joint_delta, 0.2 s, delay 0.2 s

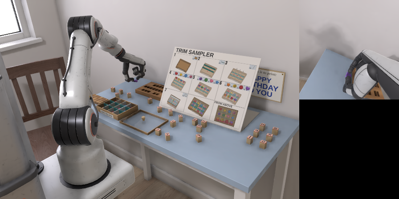R joints -41 43 73 -59 59 65, 697 409 41, 2 -2 -100, 96 -28 2, 4, tips 25 47 155, 26 82 157, 9 61 93, -14 58 83, -30 58 75. Torso joints 418. Base. Camera -289 -693 623, 63 64 -43, 68 -73 -8

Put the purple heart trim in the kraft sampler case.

R544372655665312280497t500507497i501494497m500502496r499502496l500501498 B500500500
